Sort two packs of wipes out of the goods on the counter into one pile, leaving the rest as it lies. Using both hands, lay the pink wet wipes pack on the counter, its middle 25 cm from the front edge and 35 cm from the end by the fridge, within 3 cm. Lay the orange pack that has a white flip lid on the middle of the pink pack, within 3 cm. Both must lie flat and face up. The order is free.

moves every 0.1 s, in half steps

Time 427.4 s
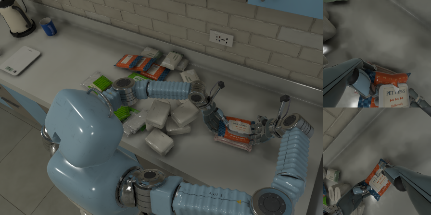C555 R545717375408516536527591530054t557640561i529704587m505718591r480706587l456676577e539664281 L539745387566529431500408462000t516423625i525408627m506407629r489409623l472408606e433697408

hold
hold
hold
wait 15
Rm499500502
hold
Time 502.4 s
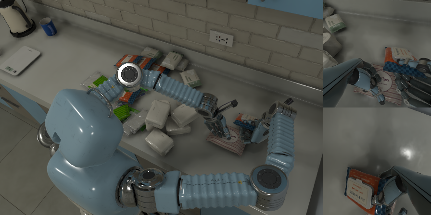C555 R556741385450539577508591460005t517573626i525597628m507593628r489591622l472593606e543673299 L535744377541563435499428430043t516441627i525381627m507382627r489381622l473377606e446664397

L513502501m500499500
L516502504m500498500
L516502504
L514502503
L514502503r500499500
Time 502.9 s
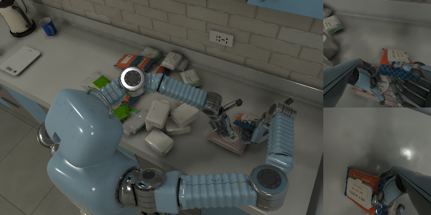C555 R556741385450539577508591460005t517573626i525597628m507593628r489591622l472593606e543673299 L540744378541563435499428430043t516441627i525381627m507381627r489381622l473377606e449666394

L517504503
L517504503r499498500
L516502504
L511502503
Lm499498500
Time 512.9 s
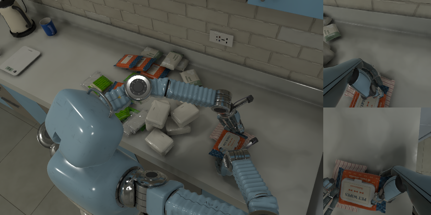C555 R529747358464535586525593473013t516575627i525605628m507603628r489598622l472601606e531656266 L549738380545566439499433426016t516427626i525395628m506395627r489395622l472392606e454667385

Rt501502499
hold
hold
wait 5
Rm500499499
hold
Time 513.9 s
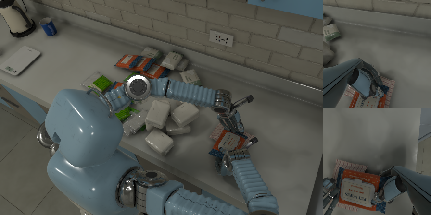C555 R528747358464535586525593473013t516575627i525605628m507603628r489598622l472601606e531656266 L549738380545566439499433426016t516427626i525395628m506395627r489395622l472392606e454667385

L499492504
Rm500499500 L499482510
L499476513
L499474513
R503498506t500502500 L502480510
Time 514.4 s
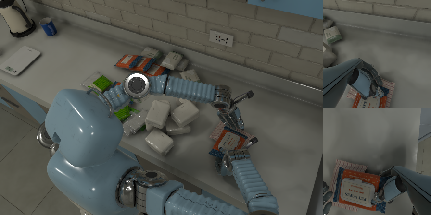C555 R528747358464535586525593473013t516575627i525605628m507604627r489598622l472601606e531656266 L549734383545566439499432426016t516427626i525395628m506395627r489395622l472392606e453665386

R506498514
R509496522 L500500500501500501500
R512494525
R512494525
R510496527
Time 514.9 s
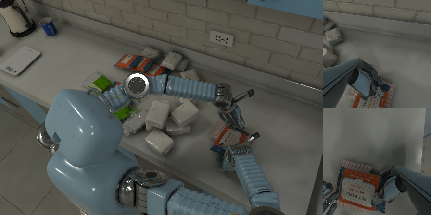C555 R531746363463535586525593473013t515575627i525605628m507604628r489598622l472601606e533658269 L549733383544566440500433426016t516427626i525395628m506395627r489395622l472392606e454665385

R512498525
R512498522
R510498521
R509498522
R509500522 L499504501
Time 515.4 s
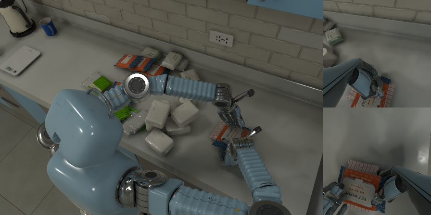C555 R533746368463535586524593473014t515574627i525605628m507604628r489598622l472601606e536661273 L549733383544566440500433426016t516427626i525395628m506395627r489395622l472392606e454665385

R509500520 L499512501
R507500513 L500518500
L500520500
L497516500
R500498503 L497512500
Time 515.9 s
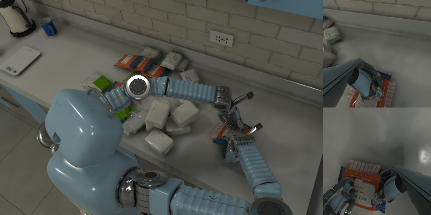C555 R535746371463535586525593473013t515575627i525605628m507604628r489598622l472601606e537663275 L549737383544566440499433426016t516427626i525395628m506395627r489395622l472392606e454668386

L499508499
Lr500499500
hold
L500504500r499497501
hold
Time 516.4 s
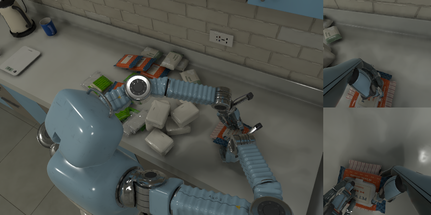C555 R535746371464536586524593472012t515576627i525605628m507604628r489598622l472601606e537663275 L549738383544567440500433426016t516427626i525395628m506395627r489396622l472392606e454668385

Lr499496501
Lr500495501
Lr500496501
Rt501499500
L500504497499500499500
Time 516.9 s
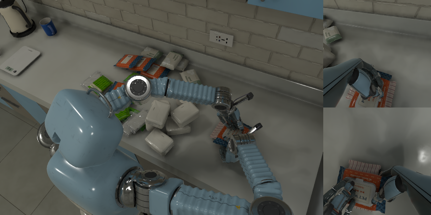C555 R535746371464536586524593472011t515577627i525606628m507604628r489598623l472601606e537663275 L549738383544567440500433426016t516427626i525395628m506395627r489396622l472392606e454668385

Lr500496501
L499502499
hold
hold
hold
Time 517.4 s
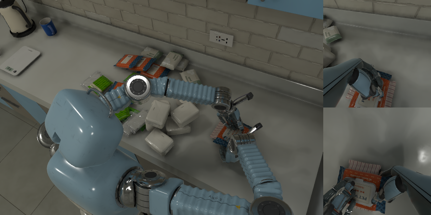C555 R535746371463536586524593472011t515577626i525606628m507604628r489598623l472601606e537663275 L549737383545566440499433426016t516427626i525395628m506395627r489395622l472392606e454668386

hold
hold
hold
hold
L500504500
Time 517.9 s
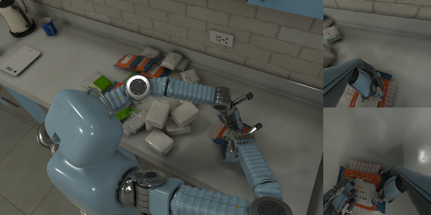C555 R535746371463536586524593472011t515577626i525606628m507604628r489598623l472601606e537663275 L549737383545566440499433426016t516427626i525395628m506395627r489395622l472392606e454668386

hold
hold
hold
hold
Lr499496501
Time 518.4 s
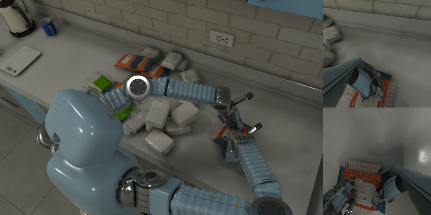C555 R535746371464536586524593472011t515577626i525606628m507604628r489598623l472601606e537663275 L549737383545566440500433426016t516427626i525395628m507395627r489395622l472392606e454668386

hold
Lr499495501
hold
Lr500496501
Lr500497501
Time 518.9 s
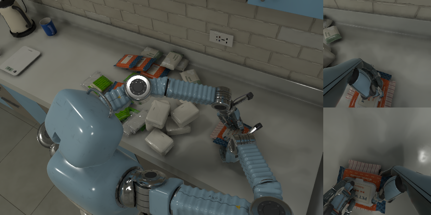C555 R535746371463536586524593472011t515577626i525606628m507604628r489598623l472601606e537663275 L549737383545566440499433426016t516427626i525395628m506395627r488396622l472392606e454668386

hold
hold
hold
hold
hold
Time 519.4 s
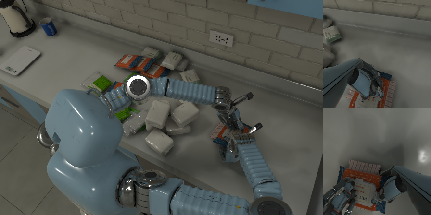C555 R535746371464536586524593472011t515577626i525606628m507604628r489598623l472601606e537663275 L549737383545566440499433426016t516427626i525395628m506395627r489395622l472392606e454668386

hold
hold
hold
Lr500494501
hold
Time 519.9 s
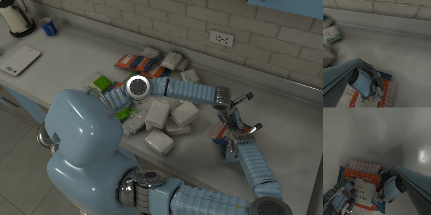C555 R535746371464536586524593472011t515577626i525606628m507604628r489598623l472601606e537663275 L549737383545566440499433426016t516427626i525395628m506395627r489395622l472392606e454668386

hold
hold
Lr499496501
hold
hold
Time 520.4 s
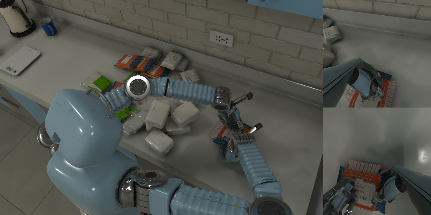C555 R534746371463536586524593472011t515577626i525606628m507604628r489598623l472601606e537663275 L549737383545566440499433426016t516427626i525395628m507395627r489395622l472392606e454668386

hold
Lr500498500
hold
hold
R500496503t501494502i500502500m500503500r500506501l500506501
R500494503t501487503i500511500m500512500r500517501l500516502 Lr499499501
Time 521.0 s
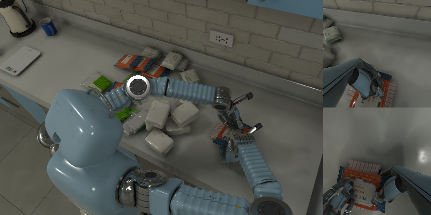C555 R534746371463536586524593472015t515575627i526608628m507606628r489601623l472604607e537663275 L549737384545566440499433426016t516427626i525395628m506395627r489394622l472392606e454668386

R499492504t501480502i499516499m500518500r500523500l499523501
R499494504t502482500i499514499r500518499l501518499
R496500499t501490499i499510499r500511499l501511498
R494498497t500491499i500506499
R493498496i500504499 Lr501500500
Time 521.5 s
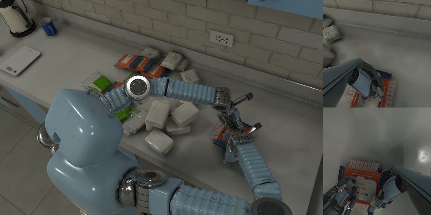C555 R534745371464535586525593473056t516552629i524626627m507623628r489624623l472626606e536662275 L549738383545566440499433426016t516427626i525395628m506395627r488393623l472392606e454668386

R493500496t500502498
R494502494i501500500
R493502493t500503500i500499500
R493502493i500498500
R493502493i500498501
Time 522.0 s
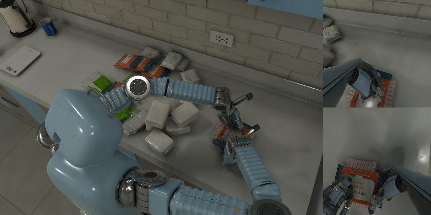C555 R532745369464535586525593473053t516555628i525626627m507623628r489624623l473627606e536662273 L549738383545566440499433426016t516427626i525395628m506396627r489394623l472392606e454668386

R491500492i500497501
R493502490
R494504492i500497500
R494504492
R494502494
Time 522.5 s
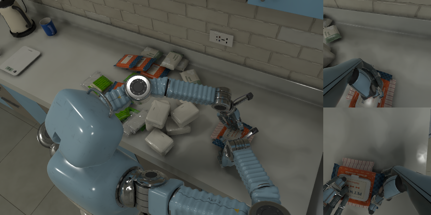C555 R530746367464535586525593473051t516555628i525623627m507623628r489624623l472627606e535661272 L549738383545566440499433426015t516427626i525395628m506396627r489394623l472392606e454668386

hold
Lr499500500
R500500500
hold
hold
hold
Lr501499500
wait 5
Ri499500500
hold
hold
hold
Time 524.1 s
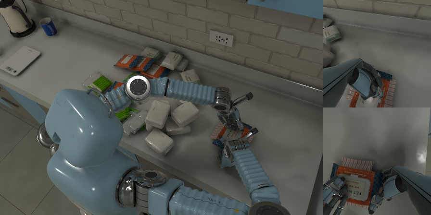C555 R530746367464535586525593473051t516555628i524623627m507623628r489624623l472627606e535661272 L549738383545566440499433426016t516427626i525395628m506396627r489394622l472392606e454668386

Ri501500500 Lr500499500
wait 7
Ri500501500
hold
hold
hold
hold
Ri500499500
hold
hold
Lr499500500
hold
hold
hold
Lr501499501
hold
hold
hold
hold
hold
Ri500499500
hold
Lr500500499
hold
hold
hold
hold
hold
R499500499t500499500i500501500m500502500r500501500l500501500 Lt500501500i500499499m500498500r500498501l500499500
R496496490t500487500i500514500m500514500r500513500l500513500 L499498499t500506503i500487500m500487501r500485500l500488500
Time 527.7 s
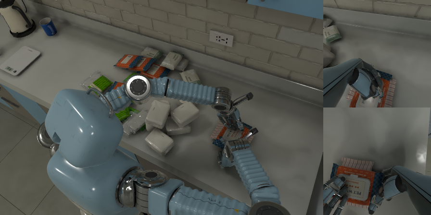C555 R530746367464535586525593473052t516555628i525623627m507623628r489624623l472627606e535661272 L549738383545566440499433426016t516427626i525395627m506396627r489394622l472391606e454668386

R494492480t500478500i500527499m500523501r500520499l500524500 L499496496t500521502i500477500m500475500r500474501l500477500
R491490472t500473499i500525499m500522499r500524499l499528495 L499496496t500531501i500471499m500463500r501459498l500466500
R491490466t500479499i500514500m499517499l500513498 L500496497t500531501i500466500m500453499r501450493l500466497
R495484465497498500500t500487498i500508500m499519496r500509500l501502500 L500488500t500529499m500464498r500451489l500475494
R499472466494496497500t500493498m499519496r500507500l501498502 L499476501t500519498i500487500m500478496r500461487l501491497
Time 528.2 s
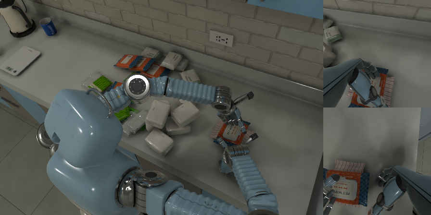C555 R529743359464536586525593472108t516525627i525652627m506650628r489651622l472655604e530655266 L549734382545566440499433426099t516465630i525352628m506347627r490345621l472346604e454666385

R509448473493492493500m500512498r500505500l500501499 L497462503t500512497i500493499m500485496r499474489l500498498
R519428480487488490500m500500501 L493448507501502499500t500506498m500492498r498484491
R531420485483482489500t500499499m500495502 L475434520507506498500t500504499m500499501r497493497l499499500e473442524
R542420491483478486500m500494501 L458426526510510498500t500501499m500509503r499511506e457428539
R551426496481478485500t500499500 L445426533513512498500m500511503r500518510e447430546
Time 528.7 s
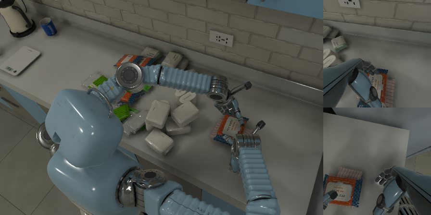C555 R535725352457550575538585465108t516525626i525655627m506657627r489656622l472654605e525649261 L544720386543569441496436423108t516478627i525345627m506336625r488323612l472343602e448654391

R555432501479478485500 L441428535513514498500t500500499r500519509e440434545
R557436502480478483500 L441430538513516501500r500512506e437442539
R551442502481480485500 L444432535513514501500r500507503e440448531
R535456501486486489500 L455446526508510500500
R521472501493492493500 L471466516506508500500
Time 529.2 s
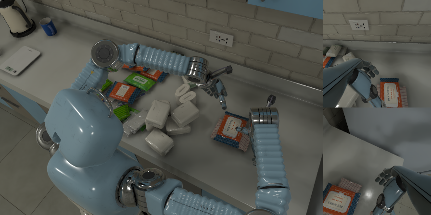C555 R548710351453568556555572459108t516523626i525655627m506655627r489656622l472654605e530652268 L529702395538575445486446417108t516478626i525345627m506344627r489344622l472345604e432639400

R511488503 L486484509l500499499
L496494501t500501500m500501501
R500500500 Lt500502499
R499498499499500499500
hold
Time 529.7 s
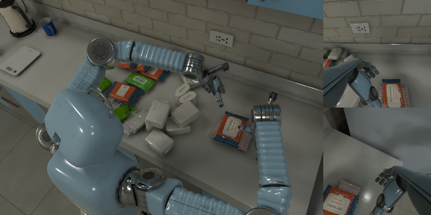C555 R550709351453570555557571459108t516523626i525655627m506655627r489656622l472654605e531653268 L528700396536575445484447417108t516476626i525345627m506345628r489344622l473346604e430638401

R499500501 Lt500501500
hold
hold
hold
hold
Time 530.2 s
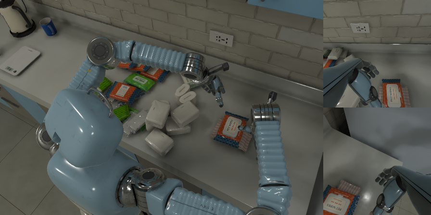C555 R550709351454570555557571459108t516523626i525655627m506655627r489656622l472654605e531653269 L528700396536575445484447417108t516477626i525345627m506345628r489344622l473346604e430638401

hold
hold
hold
hold
hold
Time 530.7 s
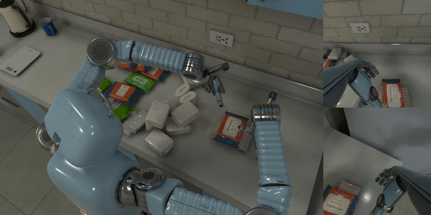C555 R550709351454570555557571459108t516523626i525655627m506655627r489656622l472654605e531653269 L528700396536575445484447417108t516477627i525345627m506345628r489344622l473346604e430638401

done
